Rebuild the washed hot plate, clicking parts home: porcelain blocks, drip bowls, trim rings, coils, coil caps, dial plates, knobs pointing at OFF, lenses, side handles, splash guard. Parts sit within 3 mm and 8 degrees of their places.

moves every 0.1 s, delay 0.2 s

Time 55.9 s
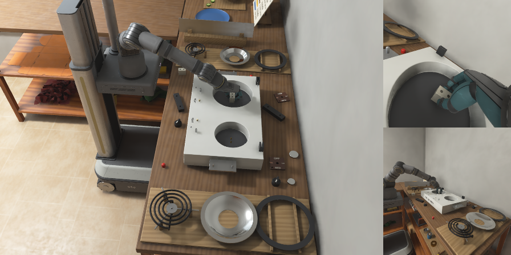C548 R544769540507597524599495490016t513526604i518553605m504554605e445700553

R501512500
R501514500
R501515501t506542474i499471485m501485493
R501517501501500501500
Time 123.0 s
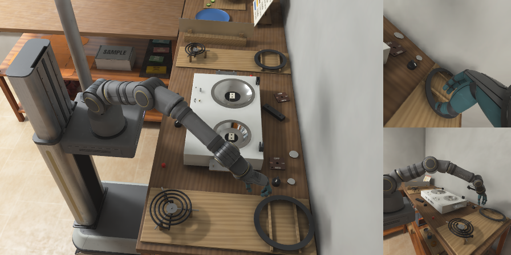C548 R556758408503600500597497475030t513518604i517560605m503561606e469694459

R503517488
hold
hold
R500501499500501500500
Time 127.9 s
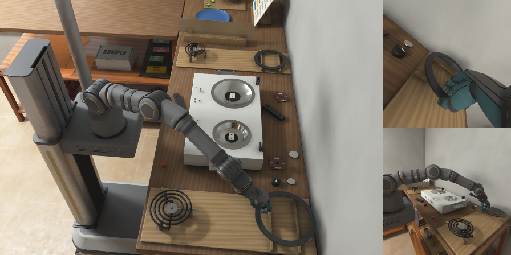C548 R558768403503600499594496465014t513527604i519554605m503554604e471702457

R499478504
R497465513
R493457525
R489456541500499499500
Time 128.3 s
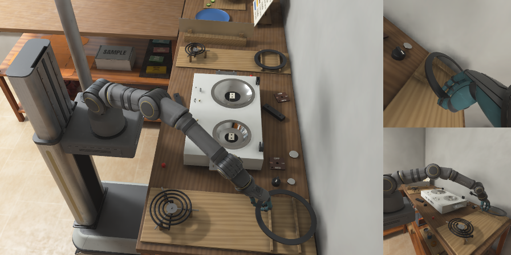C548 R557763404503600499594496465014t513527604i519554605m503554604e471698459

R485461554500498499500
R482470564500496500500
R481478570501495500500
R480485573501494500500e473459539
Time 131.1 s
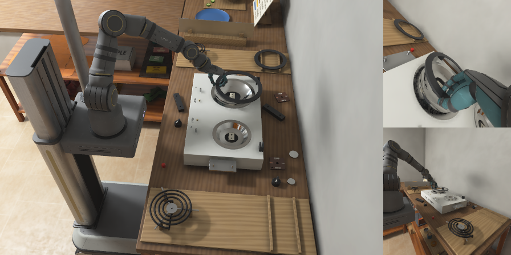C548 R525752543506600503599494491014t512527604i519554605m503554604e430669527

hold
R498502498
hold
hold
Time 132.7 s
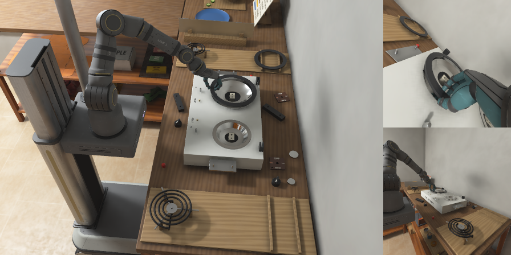C548 R521757543505600503600495492014t512527604i519554605m503554604e428669528

R501507498
R501507498
R500507498
R500505499
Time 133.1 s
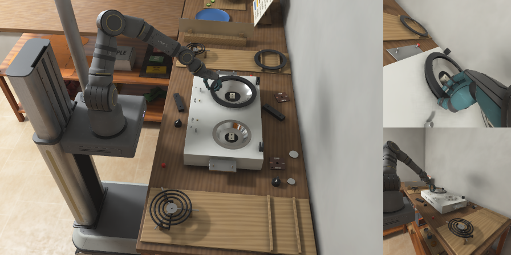C548 R522759543506600503599494492014t512527604i519554605m503554604e429670529

hold
hold
hold
hold
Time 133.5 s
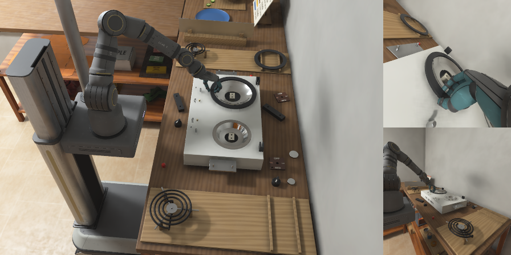C548 R522761543506600503599494492014t512527604i519554605m503554604e429671529

Rt500504499i500498499m500498499
Rt500499500i500501500m500501500
hold
Rt500498500i500502500m500502500
Rt500498500i500502500m500502500
Rt500497500i500503500m500503500
Rt500493500i500505501m500505501
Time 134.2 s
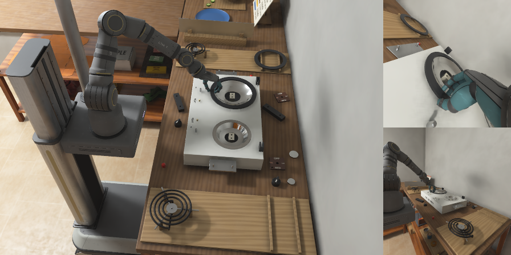C548 R522761543506600503599494492018t512525604i519556605m503556604e429671529

Rt500493500i499504501m500504501
hold
hold
Ri499501500
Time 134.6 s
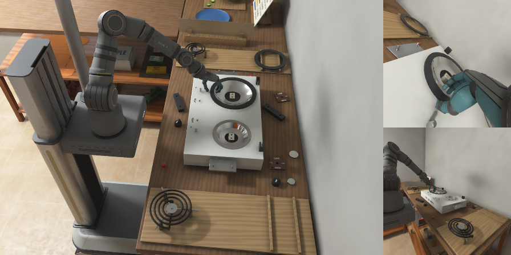C548 R522761543506600503599494492030t512519604i519560605m503560605e429671529

hold
R501495499
R501488499m500501501
R501480499
R500474499
R500473499
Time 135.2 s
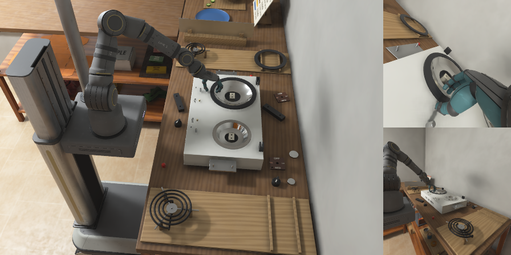C548 R522759543506600503599494492031t512518604i518561606m503561605e429670529

R500476499
R500483499
hold
hold
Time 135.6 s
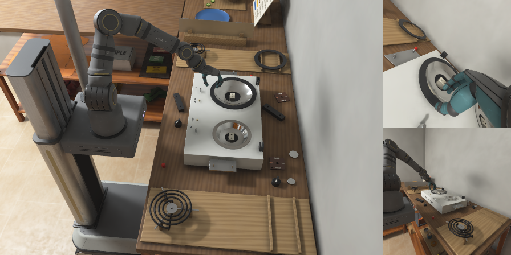C548 R522752543506600503599494492032t512518604i518561606m503562606e426668526

hold
hold
R504491500t501502501i500498500m500497500
R511483501t501504499i500497499m501498499
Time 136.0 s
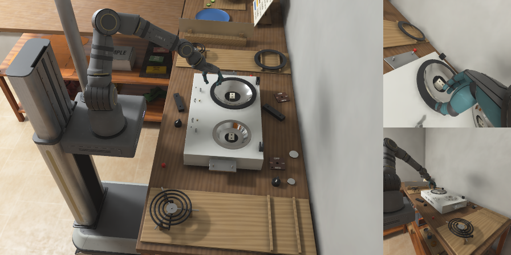C548 R522749543506600503599494492032t512518604i518561606m503562606e425667526

R528480500t500502500i500498500m500498500
R545482497499500501500t500501500m500499500
R557489495
R561494495499501501500
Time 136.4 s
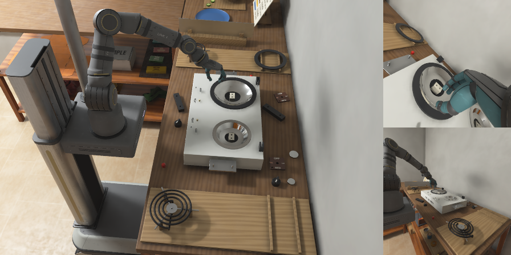C548 R528744543506600503599494492027t513520604i518559605m503559605e429668525

R553498496
R540499497
R524500498500500500500
R512500498
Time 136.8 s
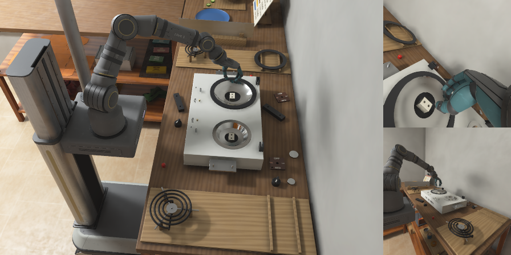C548 R545743542505600502599496491027t513520605i518559605m503559605e443674526

hold
hold
hold
hold
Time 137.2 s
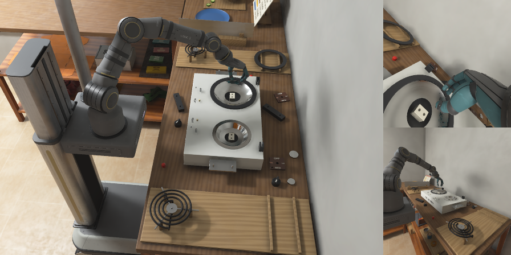C548 R548743542505600501599496491027t513520605i518559605m503559605e445675526

B500503500
B500510500
B500522500
B500533500
B500544501
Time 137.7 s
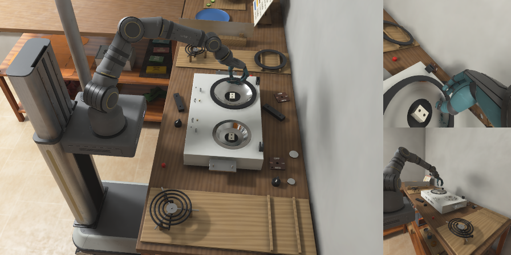C548 R548743543505600502599496491027t513520605i518559605m503559605e445675528

B500552501
B500559500
B500564500
B499567501
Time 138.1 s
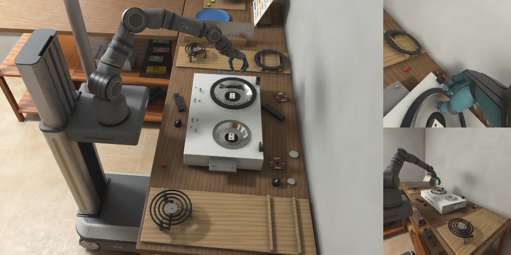C548 R549743561505600502600496491027t513520605i518559605m503559605e447675546

B499567501
B500566500
B500563500
B500557501
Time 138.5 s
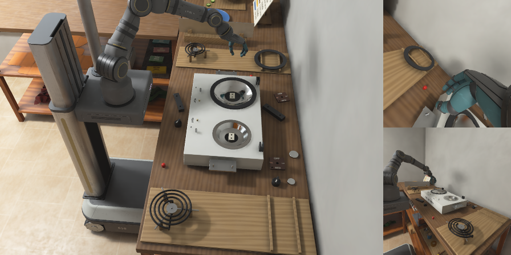C548 R551743590505600501600496491027t513520605i518559605m503559605e449675574

B500550501
B500541500
B500531500
B500519500
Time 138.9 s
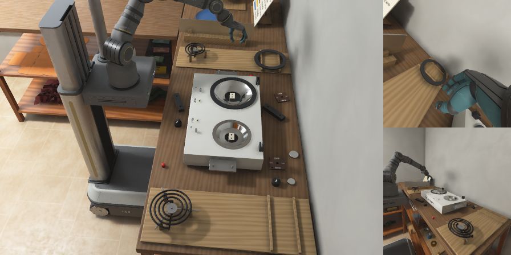C548 R553743617505600501600495491027t513520605i518559605m503559605e451675602

hold
hold
hold
hold
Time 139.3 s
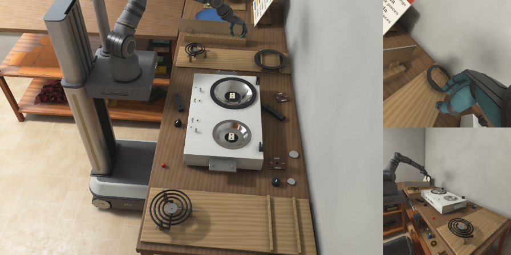C548 R554743623505600501600496491027t513520605i518559605m503559605e451675607

hold
hold
hold
R506505498
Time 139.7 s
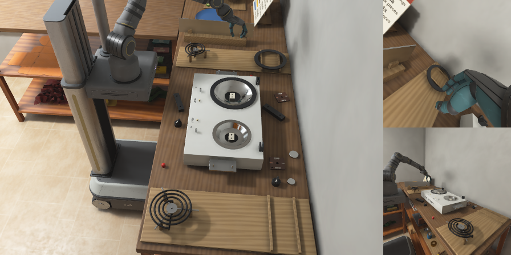C548 R554743623505600501600496491027t513520605i518559605m503559605e451675607

R514511498
R525521497
R534529497499500500500
R543537496
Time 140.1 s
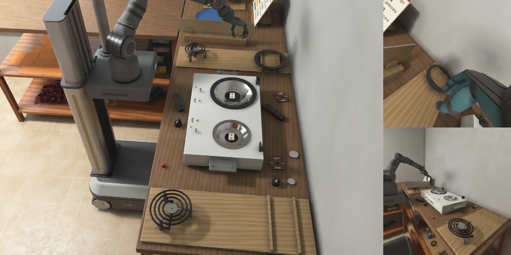C548 R557746623505600501600496491027t513520605i518559605m503559605e455678608

R548541496
R547541496
R542537496500500500500
R533529496
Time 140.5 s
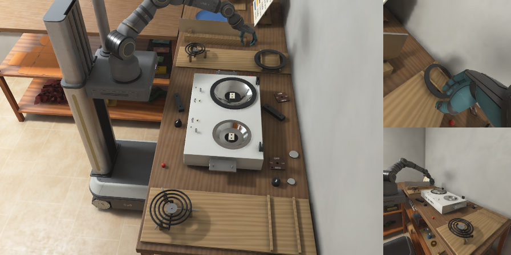C548 R571758622504600500600496491027t513520605i518559605m503559605e468691607

R523520497
R513512498
hold
hold
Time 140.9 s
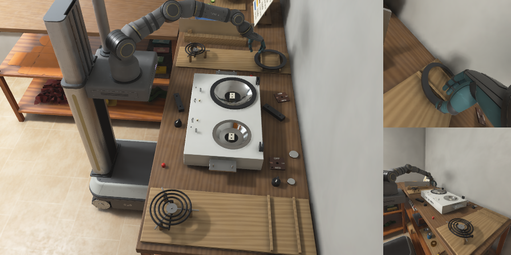C548 R580765621504600500600496491027t513520605i518559605m503559605e476703604

hold
hold
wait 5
R499507499500501501500
R499515499
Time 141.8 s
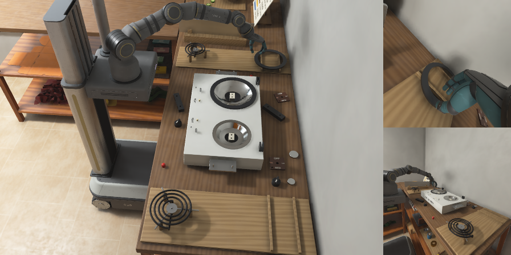C548 R580766621504600500600496491027t513520605i518559605m503559605e477704603

R499520499
R500521499
R499520499
R500518499
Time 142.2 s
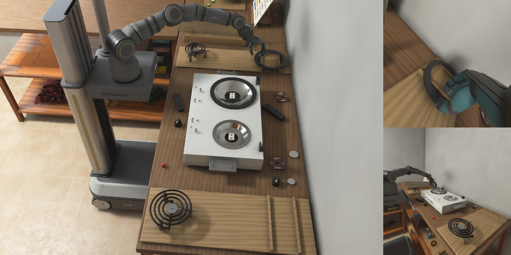C548 R580771621503600500599497490027t513520605i518559605m503559605e477707603

R499513499
hold
hold
hold
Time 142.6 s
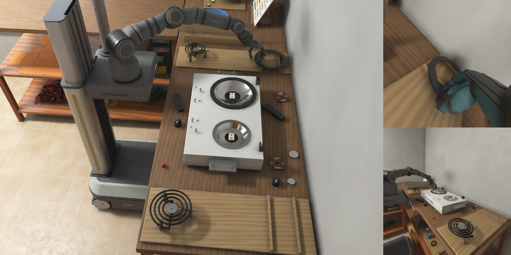C548 R580776621503600500599497490027t513520605i518559605m503559605e478709604

hold
Rt500505500i500498500m500497500
Rt500506499i501495499m500495498
Rt501508499
Rt501508498i501495499m500495498
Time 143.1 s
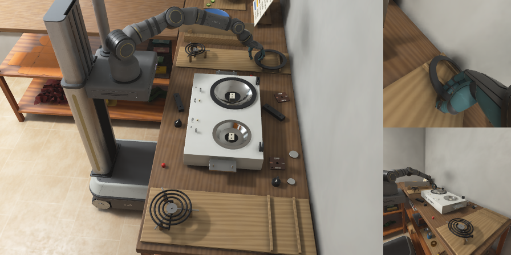C548 R580776621503600500599497490022t513523604i518557605m503557605e478710604

Rt501508498i500495499m500496498
hold
Rt499507498m501496498
Ri500496499
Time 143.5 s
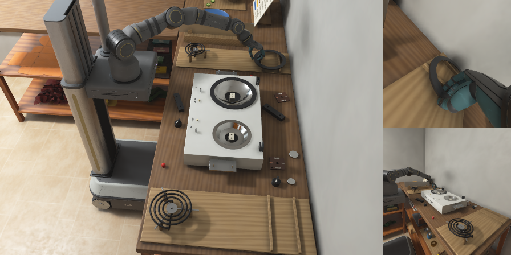C548 R580776621503600500599497490015t513527604i519554605m503554603e478710604

Rt499508498
hold
hold
R500495499
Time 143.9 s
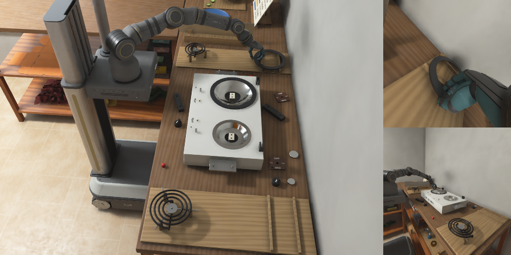C548 R580776621503600500599497490014t512527604i519554605m504554603e478710604

R500491499
R500486499
R500483500
R500481499
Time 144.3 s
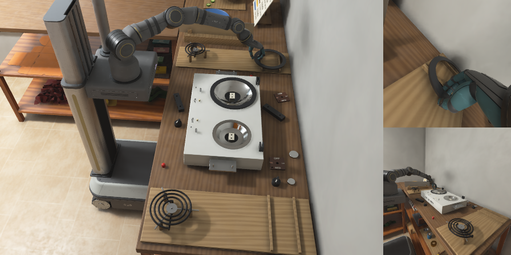C548 R580774621503600500599497490015t512527604i519554605m504554603e478708604

R500481499
R500485499
hold
hold
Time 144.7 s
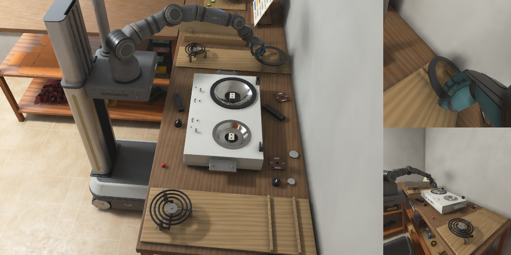C548 R580769621503600500599497490015t512527604i519554605m504554603e477706603

hold
hold
R500490498
R498480495
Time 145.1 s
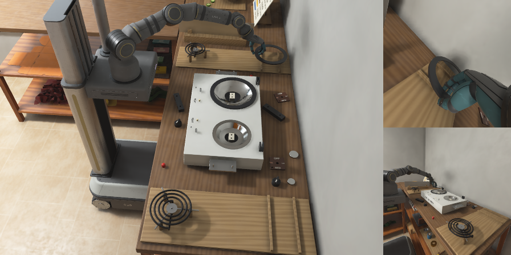C548 R580768621503600500599497490015t512527604i519554605m504554603e477705603

R495468486
R490461475
R484461460
R478467448
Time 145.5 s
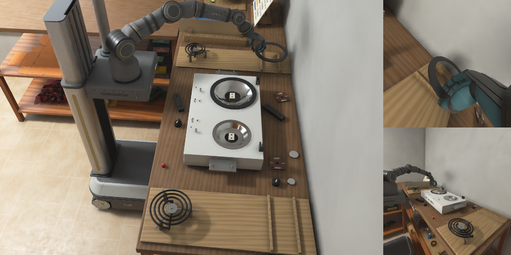C548 R579760618504600500599496490015t512527604i519554605m504554603e475699603

R474475440
R472483436e479454476
R471489433e481460472
R471494432500500501500e483465468
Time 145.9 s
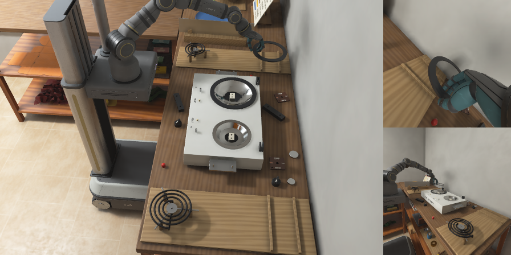C548 R573752604504600500599496490015t512527604i519554605m504554603e470686599

R471497432e485469464
R471499432e486472461
R471499432e486476459
R471499432500499501500e486479459
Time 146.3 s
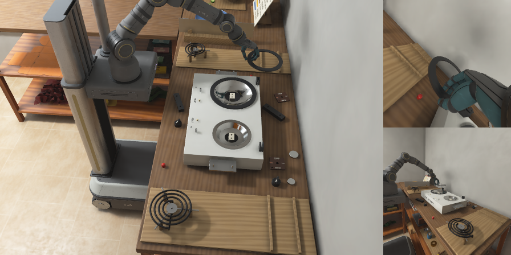C548 R563750581503600500599497490015t512527604i519554605m504554603e464672587

R472499432
R472499432
R472499432
R472499431
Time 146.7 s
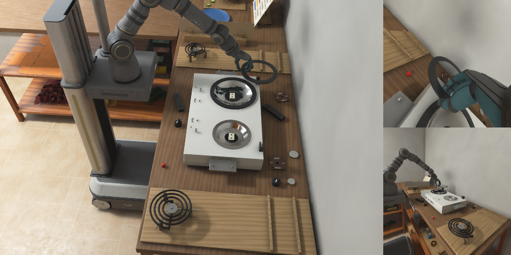C548 R554750560503600500600497491015t512527604i519554605m504554603e459666574

R471500431
R471500431501500501500
R471500432
R472500432
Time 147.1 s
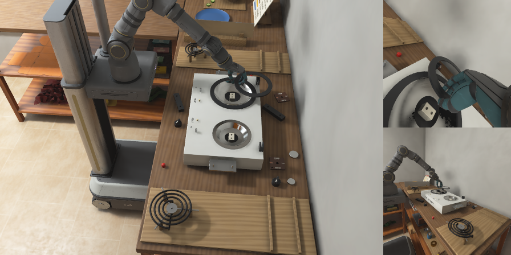C548 R545750539502600500600498491015t512527604i519554605m504554603e455664562

R472499432
R472499431
R472500432
R472500431
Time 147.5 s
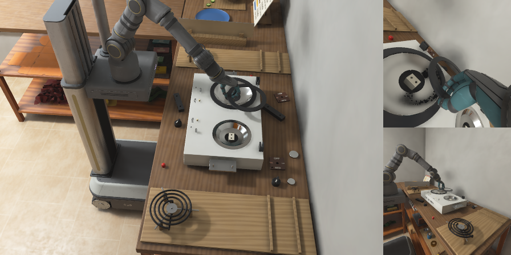C548 R536750518502600501600498491015t512527604i519554605m504554603e453664553

R472501432500500501500
R472502433e504514473
R474507440
R478513448
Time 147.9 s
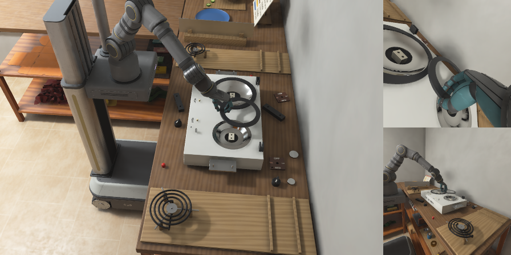C548 R529750499501600501600499491015t512527604i519554605m504554603e452666547

R485517464
R491519477
R496514489
hold
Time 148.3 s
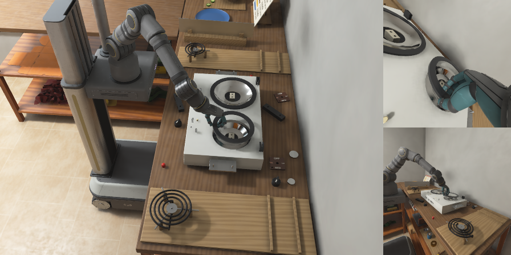C548 R522755483501600502600499492015t512527604i519554605m504554603e454672538

hold
hold
hold
hold
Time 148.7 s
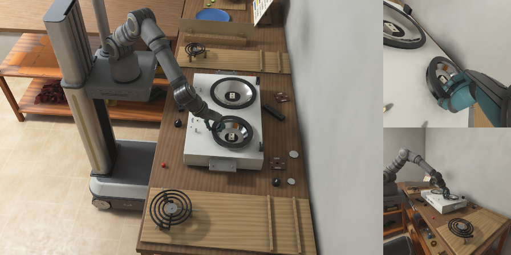C548 R521757482501600501600499491015t512527604i519554605m504554603e454673536

hold
R501500501
hold
hold
R500500501
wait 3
R501501500
R501503500
R501505500500499499500
R501507500
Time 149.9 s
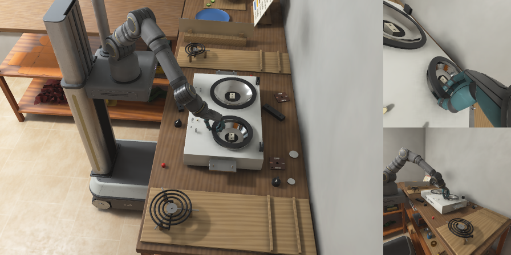C548 R521757482501600501600499491015t512527604i519554605m504554603e454673536

R500508500
R500508500
R500506500
hold
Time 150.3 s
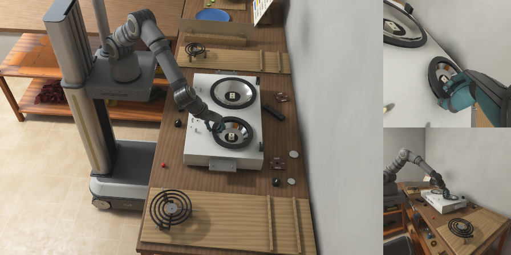C548 R522759482502600501600499492015t512527604i519554605m504554603e455674535

hold
hold
hold
Rt500504499i500498499m500498499
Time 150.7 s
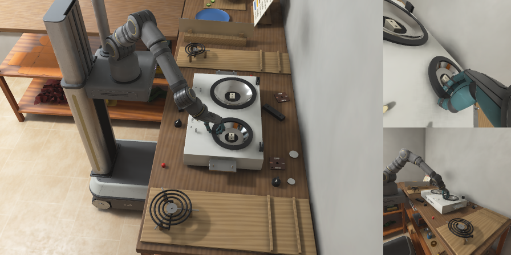C548 R522761482502600501600499492014t512527604i519554605m504554603e455674535

Rt500499500i500499500m500499500
Ri500501500m500501500
Rt500498500i500502500m500502500
Rt500498500i500503500m500503500
Rt500498500i500503500m500503500
Rt500494500i500505500m500505501
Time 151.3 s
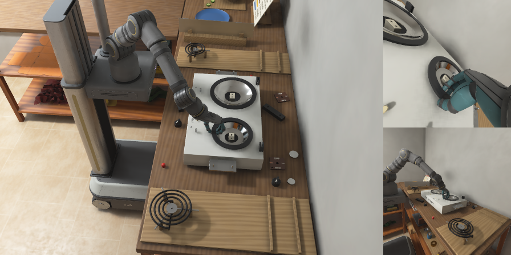C548 R522761482502600501600498492018t512525604i519555605m504556604e455674535

Rt501494500i499504500m500503501
hold
Rm500501501
R500497500t500498501
